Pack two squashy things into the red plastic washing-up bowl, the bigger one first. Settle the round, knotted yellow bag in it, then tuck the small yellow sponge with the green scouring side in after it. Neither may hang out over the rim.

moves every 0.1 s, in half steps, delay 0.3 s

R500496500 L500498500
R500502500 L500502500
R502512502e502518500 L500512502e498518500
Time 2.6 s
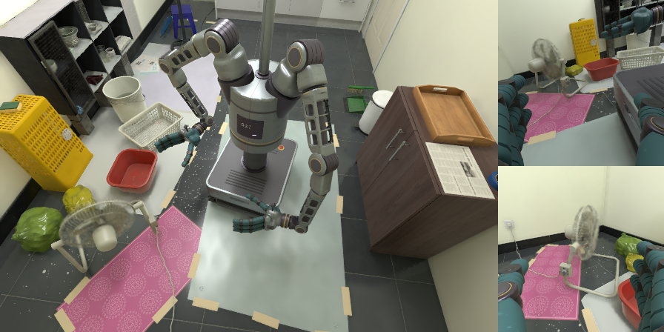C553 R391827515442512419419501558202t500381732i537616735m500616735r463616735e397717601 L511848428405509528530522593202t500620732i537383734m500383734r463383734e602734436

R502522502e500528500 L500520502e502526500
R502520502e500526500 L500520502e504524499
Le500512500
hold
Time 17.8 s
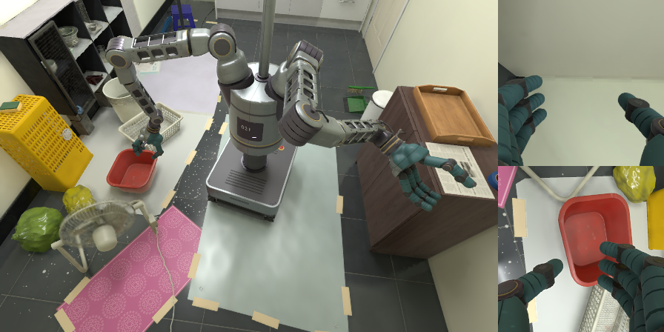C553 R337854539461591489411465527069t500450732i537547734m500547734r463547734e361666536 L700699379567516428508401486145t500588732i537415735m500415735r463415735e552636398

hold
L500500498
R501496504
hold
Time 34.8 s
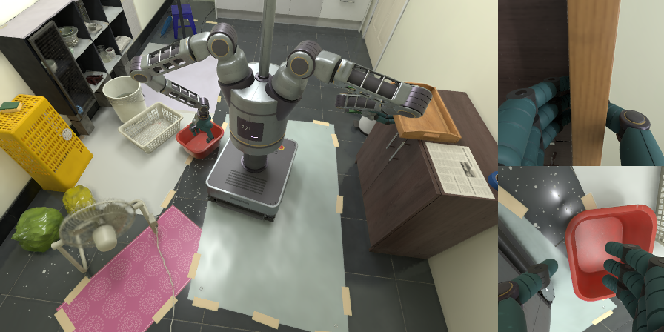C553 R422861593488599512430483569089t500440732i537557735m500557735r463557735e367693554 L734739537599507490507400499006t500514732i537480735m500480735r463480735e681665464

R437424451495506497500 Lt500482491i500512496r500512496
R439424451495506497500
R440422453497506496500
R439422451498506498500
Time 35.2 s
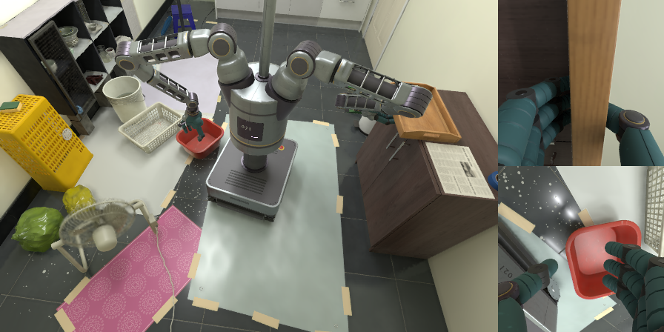C553 R410845583490599510434486574089t500440732i537557735m500557735r463557735e361669548 L734740537599507490507400499003t500513731i537481734m500481734r463481734e681665464

R439422451496506499500
R439424451495506497500
R440428455495506497500
R445432458497506496500
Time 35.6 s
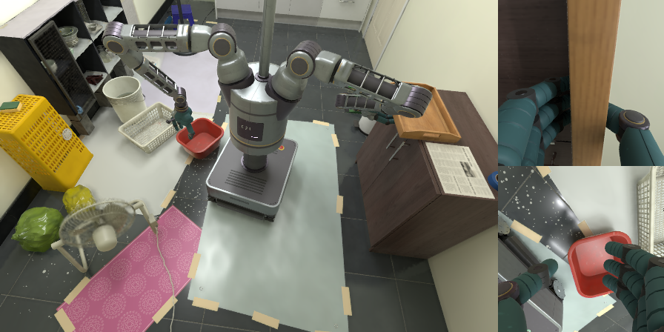C553 R399831574492599509437488576089t500440732i537557735m500557735r463557735e360644543 L734740537599507490507400499003t500513731i537481734m500481734r463481734e681665464

R454442464498506498500
R464454471
R480474484
hold
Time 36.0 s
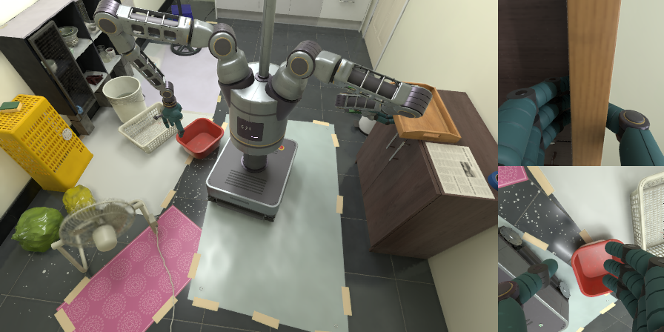C553 R386815564495600507441491580089t500440732i537557735m500557735r463557735e364623541 L734740537599507490507400499003t500513731i537481734m500481734r463481734e681665464

R500500500498500500500
hold
hold
hold
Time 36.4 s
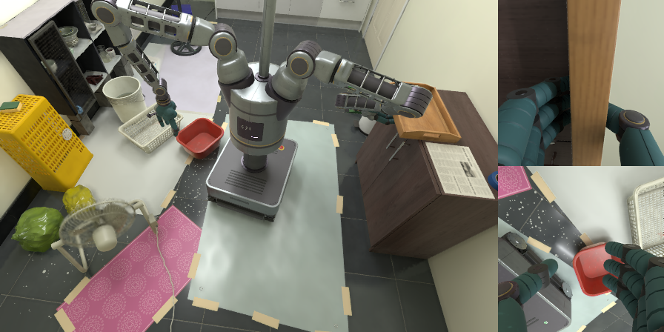C553 R384812562495600507441491580089t500440732i537557735m500557735r463557735e365619541 L734740537599507490507400499003t500513731i537481734m500481734r463481734e681665464

hold
hold
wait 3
R500498502
L500494500
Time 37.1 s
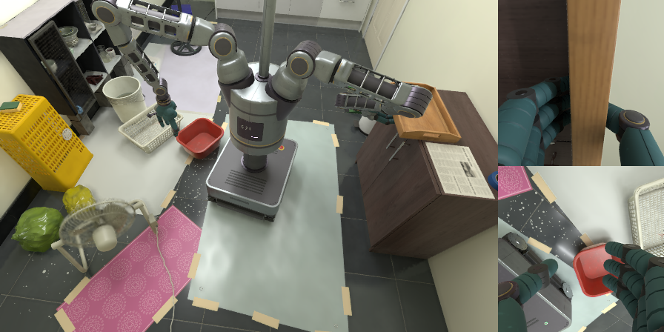C553 R384812562495600506441492580089t500440732i537557735m500557735r463557735e365619541 L734740537599507490507400499003t500513731i537481734m500481734r463481734e681665464

R500498502
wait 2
R499494494500500498500 L500490502500500498500
R500488488498500498500 L500482502499500496500
R499480476495500497500 L500468502499500496500e493500487
R501474465493502495500 L500458500499500494500e486504472
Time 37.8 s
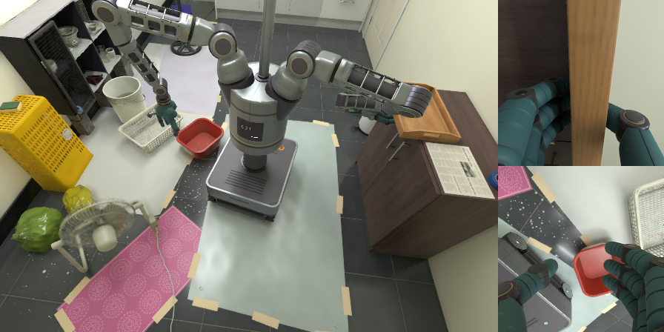C553 R384812562495600506441492580089t500440732i537557735m500557735r463557735e365618542 L734739537599507490507400499003t500513731i537481734m500481734r463481734e681665464

R499468453493502493500 L502448491498502492500e483504467
R500464447491500494500 L508446480498502490500e481498467
R497462444488500492500 L516454458500506490500e469506447
R497460445488502492500 L526462438500508490500e449518420
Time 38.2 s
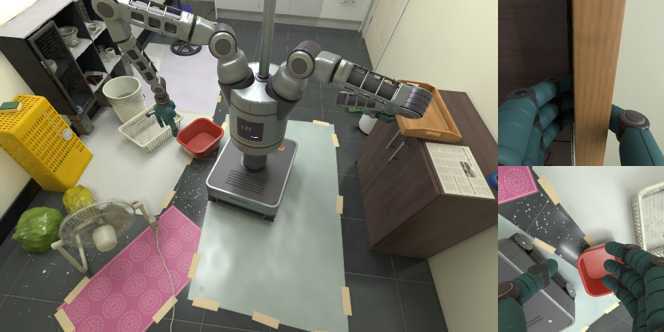C553 R384806554498600503442497581089t500440732i537557735m500557735r463557735e368611543 L734731536599506489506400500003t500513731i537481734m500481734r463481734e679664459

R499462445488502492500 L532476416498510492500e440518416
R499462443488500492500 L537484401498510492500e447492427
R499462445488500492500 L540486394498512492500e458470443
R499460445488500492500 L540486396498512492500e464462452
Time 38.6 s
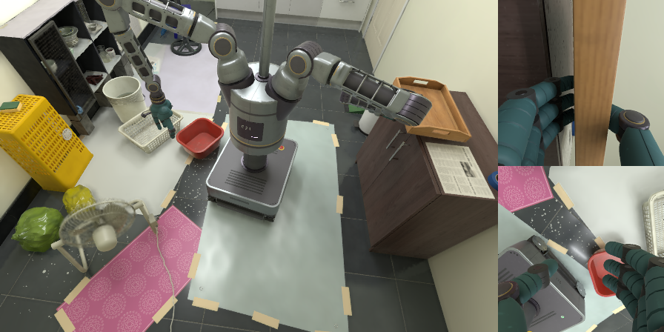C553 R384799544502600496442504582089t500440732i537557735m500557735r463557735e371602547 L738725526599504484504400500003t500513731i537481734m500481734r463481734e669665444

R499462445488502492500 L538486396499512494500
R499462445486502493500 L532490396499514496500
R499462443486502493500 L520488394497516496500e464478464
R497462445486500493500 L505490395497516495500e464482464
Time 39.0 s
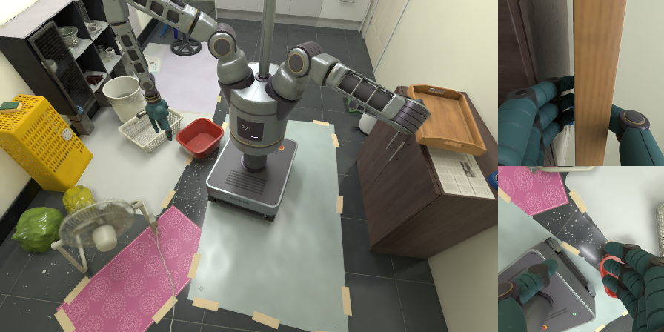C553 R384791532507599490443512581089t500440732i537557735m500557735r463557735e375595551 L747723504597503475503400499003t500513731i537481734m500481734r463481734e660657432

R499462445486500493500 L489490394497516495500
R497462445486502493500 L478492392499516494500t500483492e456488464
R499462445486502493500 L472494393499518496500e456488466
R499462445486502493500 L471494394497518496500e454490466
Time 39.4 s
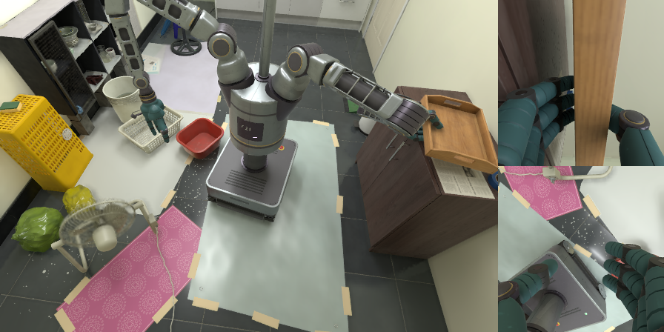C553 R385782518512598482444522580089t500440732i537557735m500557735r463557735e378590557 L749722478593503464503400499003t500513731i537481734m500481734r463481734e650651423

R500462447488502492500 L471492394497518495500e457490470
R499462445488502490500 L469494394497518495500e455494470
R499462445486500493500 L467494395497518495500e453494471
R499462445486500493500 L463494395497518496500e452496473
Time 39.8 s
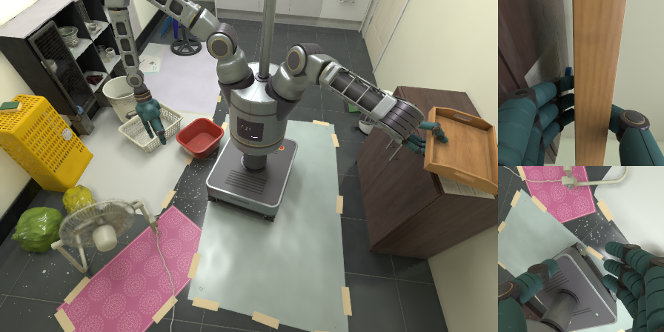C553 R385774506517595475447530579089t500440732i537557735m500557735r463557735e381587561 L743722454588503453503400499003t500513731i537481734m500481734r463481734e639646415

R500462447486502493500 L460494400497518496500e457496478
R499464445486502493500 L456494401497520496500e457498478
R504466446486502493500e496516531 L454494401495520497500e455500478
R505468446486502493500 L454492401495518495500e455496478
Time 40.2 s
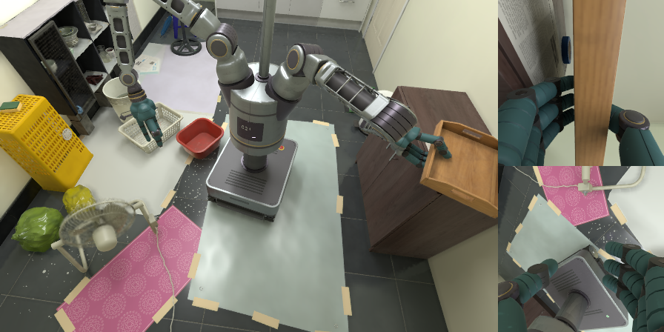C553 R385766493522592468449538577089t500440732i537557735m500557735r463557735e382586565 L735722431582503443502400498003t500513731i537481734m500481734r463481734e628642409

R514472448486502491500 L452494402497518495500e455494480
R520476447486502493500 L448492404497518496500
R528480447486502493500 L441494410497518496500
R534482448486504493500 L436492413495518497500e450502484
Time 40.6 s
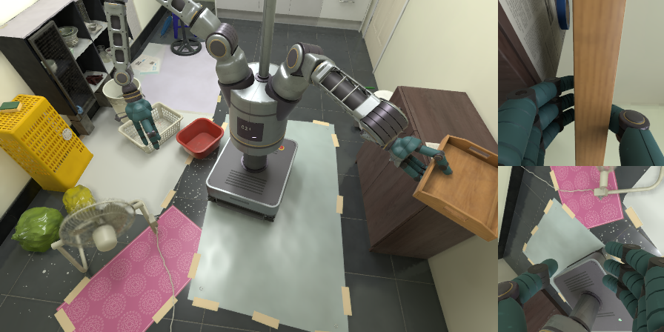C553 R387760481526588461452547574089t500440732i537557735m500557735r463557735e382587568 L725722409574502433502400499003t500513731i537481734m500481734r463481734e618639405

R537486450486504493500 L429494418495518497500e452500485
R537486450484502493500 L423492422495518497500e453498487
R536484448484502493500 L420492424495518497500e451500487
R533486453486504493500 L425494429495518497500e455500489
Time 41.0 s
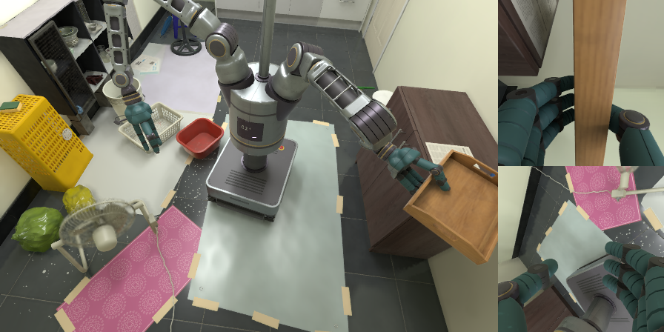C553 R392757471529584455455554572089t500440732i537557735m500557735r463557735e380591570 L713722392566502425502400498003t500513731i537481734m500481734r463481734e606637401

R521490471 L453494456
R509494492
hold
hold
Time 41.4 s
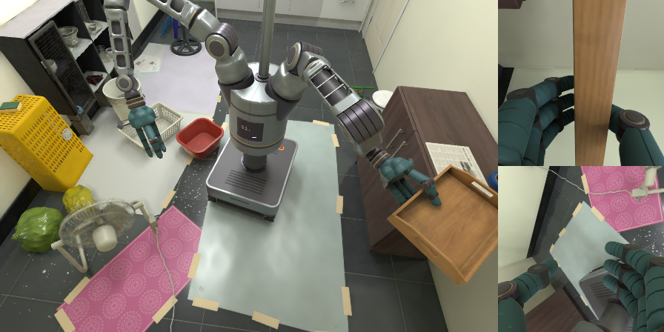C553 R400754460532579447459561567089t500440732i537557735m500557735r463557735e377597572 L696722376557502418501400499003t500513731i537481734m500481734r463481734e596634399

L503492504495502497500
R500498500
R508494488496500499500 L483494485495504497500
R522490469493500495500 L448494455495510497500
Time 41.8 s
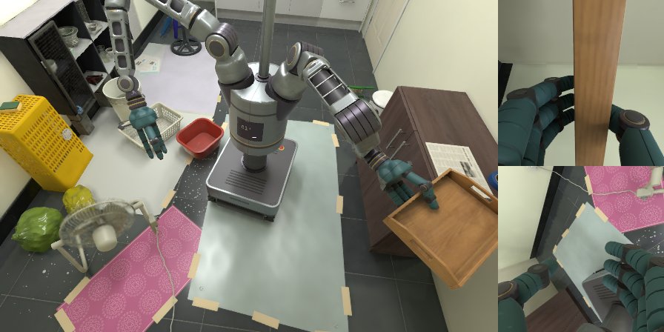C553 R400754460532578447459562567089t500440732i537557735m500557735r463557735e377597573 L696722375556502417501400499003t500513731i537481734m500481734r463481734e596634399

R533488453491502494500 L419494433493516497500e449494490
R534486446488504492500 L409492431495516497500e445488493
R536482448486502493500 L408492439495516497500e444490493
R535482450487502495500 L407492443495518497500e444494493
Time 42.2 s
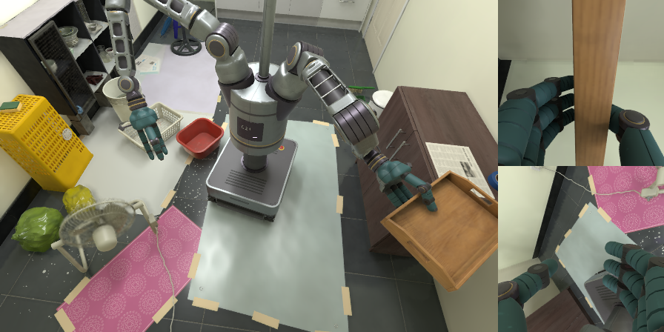C553 R404752453534575443461566564089t500440732i537557735m500557735r463557735e375601573 L686722367550501414501400499003t500513731i537481734m500481734r463481734e590634398

R537484450487504495500 L405494446495518497500t500484492i500513495r500512495e444498495
R539484449486504493500 L403494446493518497500e448498496
R536482448486502493500 L402496448494518499500e444500497
R536482448486502493500 L402496450496518499500e443502499
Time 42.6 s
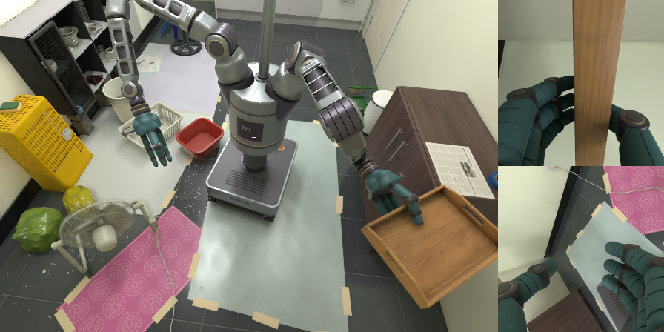C553 R411750443536570438465572560089t500440732i537557735m500557735r463557735e371610573 L669722355542501409500400499003t500513731i537481734m500481734r463481734e578630398

R536484448486504493500 L401502455495520497500e449508498
R537484450488504492500 L402508458493518497500
R539482449487504495500 L401518465494518499500
R536484448487504495500 L400524469496518499500
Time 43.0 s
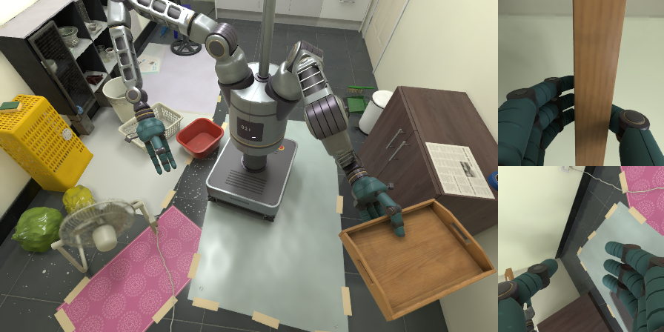C553 R420747429538561431470579553089t500440732i537557735m500557735r463557735e367622573 L644723343529501404500400499003t500513731i537481734m500481734r463481734e566629398

R537484450486502493500 L399530475496518499500e431542500
R535484450488502492500 L400530477496516499500e417552504
R530486457489504494500 L398532478496516499500
R525488464491502496500 L398532478494518499500e425552511
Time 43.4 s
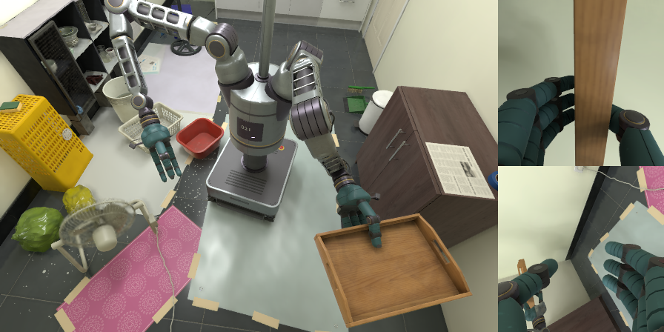C553 R428743418540553425475585547089t500440732i537557735m500557735r463557735e364636571 L622729336517500402500400500003t500513731i537481734m500481734r463481734e553634399

R520490478493502497500 L400530481494518501500e418556517
L397528486496518501500e426546519
Re498512502 L397520494496518499500e444532517
Re500508498 L396524502496520499500e433542524
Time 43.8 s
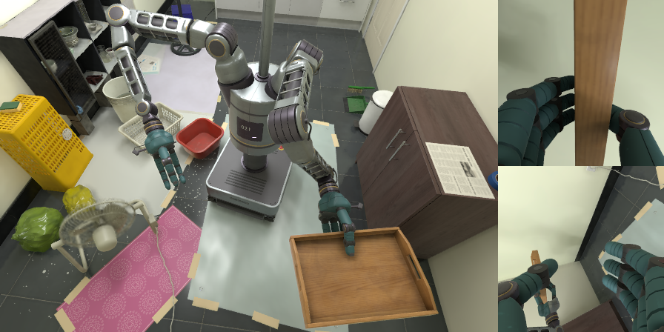C553 R433742410541548422478588543089t500440732i537557735m500557735r463557735e362646568 L603736331507500400500400500003t500513731i537481734m500481734r463481734e536644402

L393518507494524501500e420554530
L392518509496524501500
L394516511496522501500
L396516511494522501500
